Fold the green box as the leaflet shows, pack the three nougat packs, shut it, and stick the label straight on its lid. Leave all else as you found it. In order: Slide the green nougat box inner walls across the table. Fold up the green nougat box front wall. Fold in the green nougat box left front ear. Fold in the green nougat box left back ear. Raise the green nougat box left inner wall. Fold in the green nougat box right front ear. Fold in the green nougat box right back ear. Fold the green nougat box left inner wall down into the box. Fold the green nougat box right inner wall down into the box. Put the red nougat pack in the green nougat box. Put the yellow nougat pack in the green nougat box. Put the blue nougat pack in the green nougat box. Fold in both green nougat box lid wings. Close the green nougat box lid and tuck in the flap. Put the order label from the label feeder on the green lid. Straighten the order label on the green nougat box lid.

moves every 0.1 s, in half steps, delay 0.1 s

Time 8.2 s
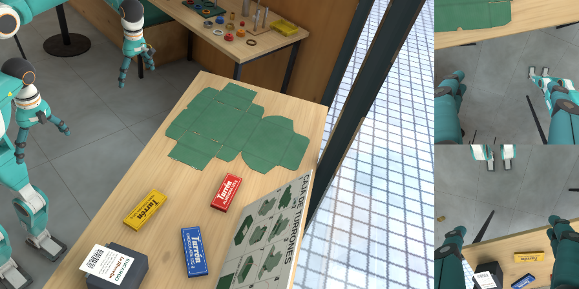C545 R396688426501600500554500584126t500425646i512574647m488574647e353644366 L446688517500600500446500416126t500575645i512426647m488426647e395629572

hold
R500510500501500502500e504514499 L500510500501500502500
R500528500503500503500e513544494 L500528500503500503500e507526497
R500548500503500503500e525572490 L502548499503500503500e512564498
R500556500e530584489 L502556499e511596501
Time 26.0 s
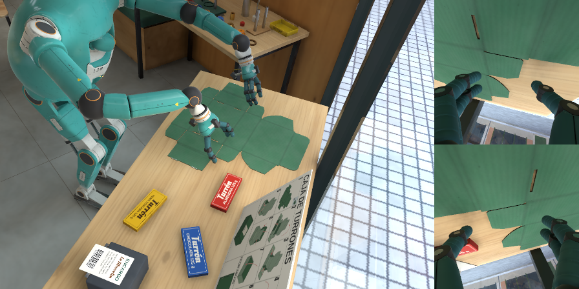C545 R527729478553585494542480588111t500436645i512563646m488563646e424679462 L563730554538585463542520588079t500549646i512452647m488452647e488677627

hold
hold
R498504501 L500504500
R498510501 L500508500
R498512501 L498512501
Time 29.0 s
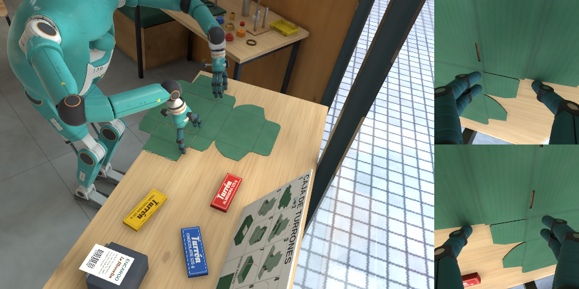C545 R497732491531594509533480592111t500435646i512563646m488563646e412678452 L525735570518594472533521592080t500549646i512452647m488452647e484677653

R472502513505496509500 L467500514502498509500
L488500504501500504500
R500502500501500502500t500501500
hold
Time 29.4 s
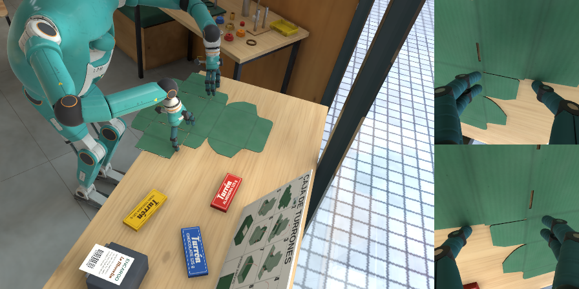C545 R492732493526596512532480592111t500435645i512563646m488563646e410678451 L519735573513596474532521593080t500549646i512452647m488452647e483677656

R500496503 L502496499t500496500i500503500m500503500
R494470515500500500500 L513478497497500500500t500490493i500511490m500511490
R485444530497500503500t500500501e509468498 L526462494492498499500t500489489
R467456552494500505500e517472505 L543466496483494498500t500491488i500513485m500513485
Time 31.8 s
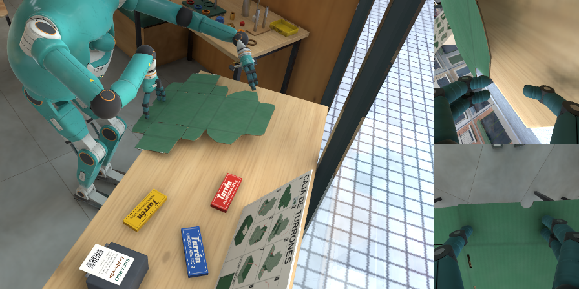C545 R458739539513599495534501594111t500436646i512563646m488563646e430685470 L561728567528554420521578559046t500532630i512469631m488469631e480693650

L484490461
L481492451
L481496451e506494485
Rm500500501 L483498450e506494482
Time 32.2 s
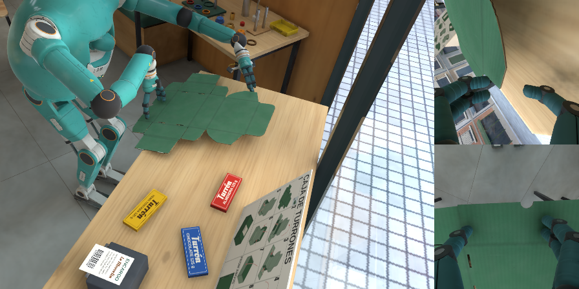C545 R458739539513599495534501594111t500436646i512563646m488564646e430685470 L558726559528554420520578560046t500532630i512469631m488469631e481693649

L482498453e506496482
L485490458
L489478468
L493484482
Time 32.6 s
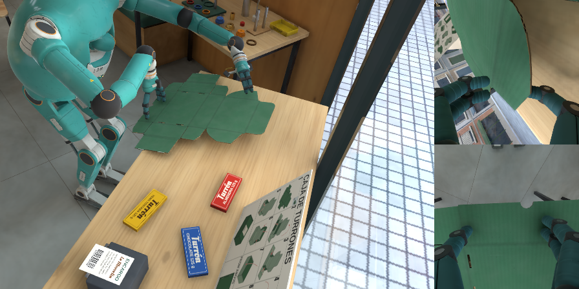C545 R458739539513599495534501594111t500436646i512563646m488564647e430685470 L554725550528554421520578560046t500532630i512469631m488469631e482692645

R502496499499500498500
R516466495499500496500
R537438488498500491500e512454496
R564450477496500485500
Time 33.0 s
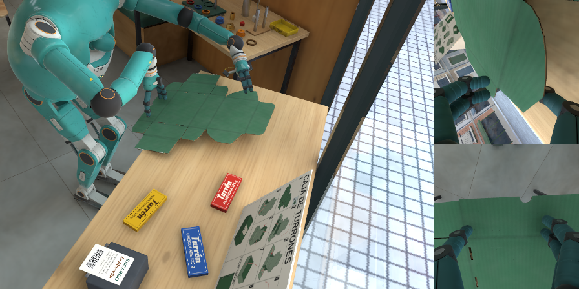C545 R461734538515599494534500594111t500436646i512563646m488564647e431684470 L554723548528554421520578560046t500532630i512469631m488469631e483691644

R587476468494500479500m500500499
R598490465494500477500
R593496466494500477500
R570514475496500483500
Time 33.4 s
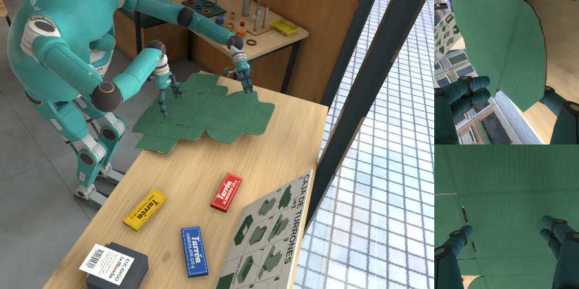C545 R480729531529595490534499594111t500436646i512563646m488563646e432677469 L554723548528554421520578560046t500532630i512469631m488469631e483691645

R542532485497500490500
R518536493498500494500
R504530499
R500530500
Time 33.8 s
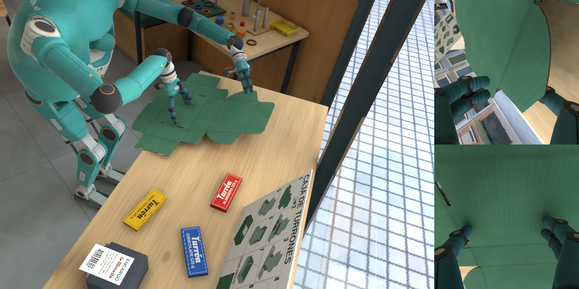C545 R488734529536593489534498594111t500436646i512564646m488563646e431679469 L554723548528554421520577560047t500533630i512469631m488469631e483691645

R499530498 Lt500499499
R499528498i500500501
hold
Rt500501500 Lt500498499
Ri500500502
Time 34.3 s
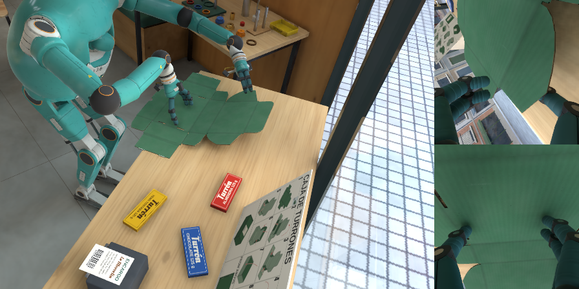C545 R488735529537592490534497594112t500435646i512563646m488563646e431680469 L553723548528554420520578560048t500533630i512469631m488469631e482691644

L502498499503504497500t500498499
Rt500502500 L496492501515514493500
L488486504526524487500
Ri500501501 L484484505533530484500t500497499
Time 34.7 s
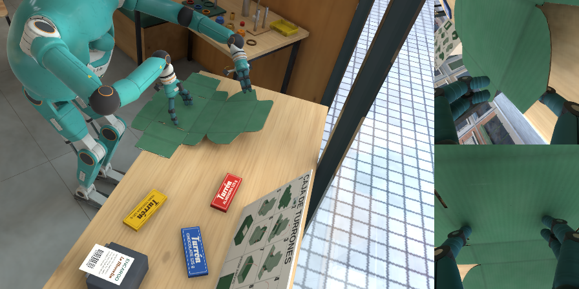C545 R488735529538592490533496594112t500435645i512563647m488563646e430680469 L552722549524558422528573563047t500533629i512469631m488469631e483690644

L481484505534532485500
Rt500502501 L478480505534532485500
L475474507533532484500
Rt500503501 L463464512529530482500t500498500
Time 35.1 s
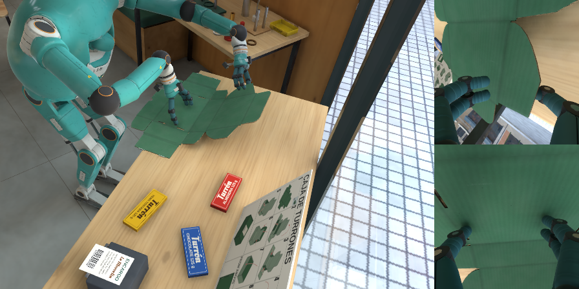C545 R488735529538592491533496594112t500435645i512563647m488563646e430680469 L548719550515573434551551569046t500532629i512469631m488469631e486682641

L454452516522528480500e502454532
Rt500503501 L444448520518524481500
L436450523513522482500t500499500
L430458525512520480500
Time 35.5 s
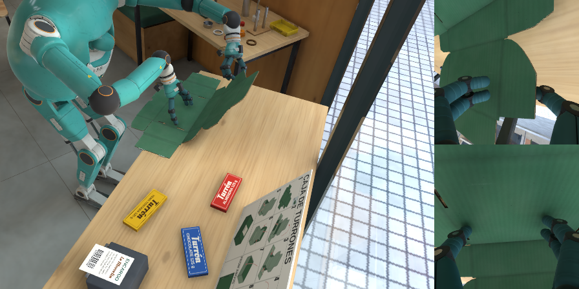C545 R488735529538592490533496594112t500435645i512563647m488563646e430680469 L537709555515581443571531563046t500532630i512469631m488469631e487672647

L427466528510518477500
Rt500503502 L423476529506518472500
L420486531503520469500t500499500
L418498532504518466500
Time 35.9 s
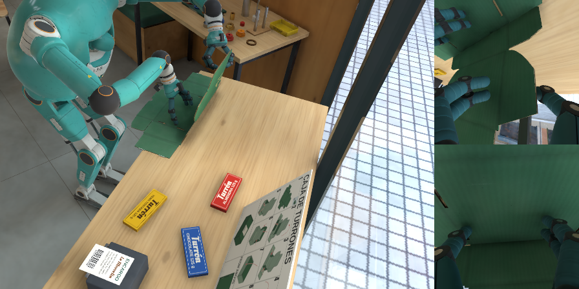C545 R488735529537592490533496594112t500435645i512563647m488563646e430680469 L520702561523580445583513554047t500532630i512469631m488469631e483667660

L417508531505518465500
L419518530507518464500
Rt500504501 L426522529506516467500e472490545
L454514516504510479500
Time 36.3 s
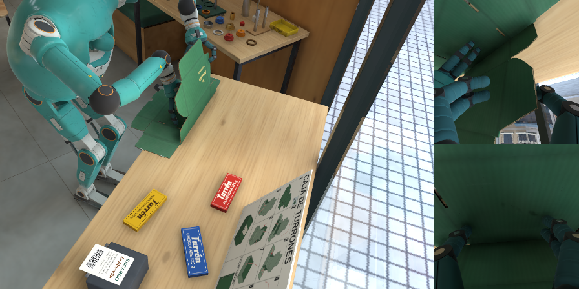C545 R488735529537592490533497594111t500435646i512563647m488563646e431680469 L503704568537574444590487543047t500533631i512469631m488469631e476666673

L492504506500502497500
L544492498498492517500
L584484499496486534500t500499500
Rt500503500 L594486512494480543500
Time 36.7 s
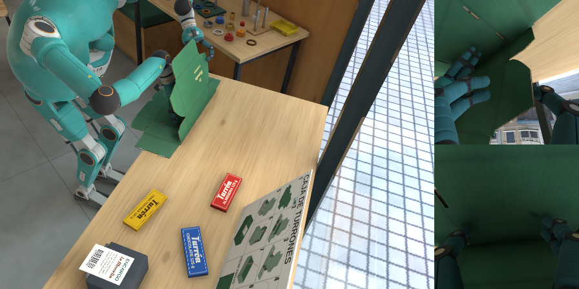C545 R488735529538592490533497594111t500435646i512564647m488563646e431680469 L505703570536575445589489544046t500532631i512469631m488469631e475664676

L578496527495474545500
L526512533498466548500
L478526533501458553500t500500499
L451536534504452553500
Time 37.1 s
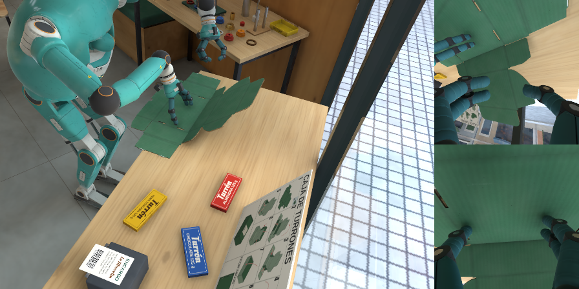C545 R488735529537592490533496594111t500435645i512564647m488563646e430681469 L514704575520583449576520562046t500532631i512469631m488469631e476663674

R499528498497502505500 L442538534505450555500
R500528500498502510500t500504501 L440538530504450553500
R500528500500502513500 L439536523504448550500e488494514
R500528500498502514500 L436536503506442539500e497494505
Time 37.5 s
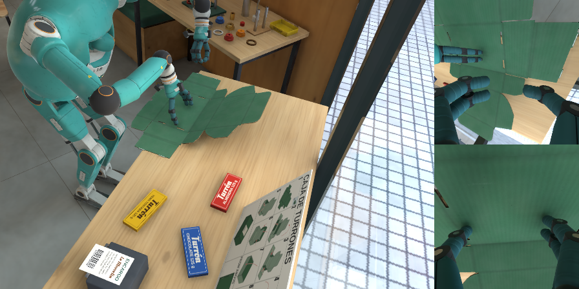C545 R488735528535593491533497594111t500435645i512564647m488563646e431680469 L501711582505590457535539585046t500532630i512469631m488469631e474663677

R500528500500502516500 L434534481508436527500
R500528500500502516500 L431534466509434518500
R498528501500502516500 L432528460510432512500
R498528501498502514500 L431530458510430512500
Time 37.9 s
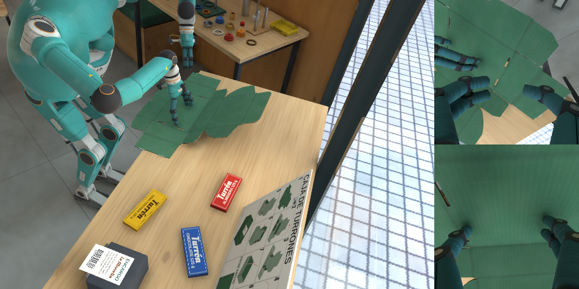C545 R488735528526596493534497594111t500436645i512564647m488563646e432680470 L486718579509593465485536592046t500532630i512469631m488469631e476664674

R498528501500502516500i500499500 L429532457510428512500
R498528501500502516500 L428534455512428511500
R497528500500500516500i500499501 L429536457509430508500
R496526501500500516500 L429546460499432496500
